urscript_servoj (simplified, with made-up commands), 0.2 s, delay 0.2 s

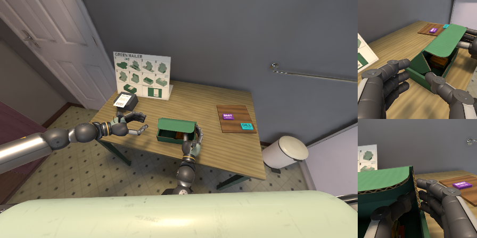R joints -16 5 -54 110 68 9 82, 458 -96 912, 96 -27 3, -27 -96 -3, 0, tips 0 -10 145, 23 6 146, 0 7 147, -23 9 145. L joints 30 82 -60 126 -10 10 139, 474 168 966, 46 -80 -39, -89 -42 -17, 26, tips 0 23 145, 23 -21 146, 0 -21 146, -23 -21 146. Torso joints 742. Base. Camera 125 0 1460, 60 -2 -80, -3 -100 0
right: servoj([-0.2842, 0.0870, -0.9389, 1.9116, 1.1837, 0.1583, 1.4395])
right: rq_move(255)
right: set_thumb([0.000, -0.010, 0.145])
right: set_index([0.023, 0.006, 0.146])
right: set_middle([0.000, 0.007, 0.147])
right: set_ring([-0.023, 0.009, 0.145])
left: servoj([0.5178, 1.4248, -1.0439, 2.1997, -0.1700, 0.1670, 2.4185])
left: rq_move(203)
left: set_thumb([0.000, 0.023, 0.145])
left: set_index([0.023, -0.021, 0.146])
left: set_middle([0.000, -0.021, 0.146])
left: set_ring([-0.023, -0.021, 0.146])
set_torso([0.742])
set_base([0.000, 0.000, 0.0000])

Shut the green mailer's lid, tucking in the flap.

right: servoj([-0.2832, 0.0878, -0.9389, 1.9093, 1.1821, 0.1556, 1.4391])
right: set_thumb([0.000, -0.003, 0.142])
right: set_index([0.023, 0.002, 0.145])
right: set_middle([0.000, 0.000, 0.144])
right: set_ring([-0.023, 0.007, 0.144])
left: servoj([1.0158, 1.0414, -1.0072, 2.0403, -1.0352, 0.2371, 2.4658])
left: rq_move(202)
left: set_thumb([0.000, 0.022, 0.145])
left: set_index([0.023, -0.021, 0.147])
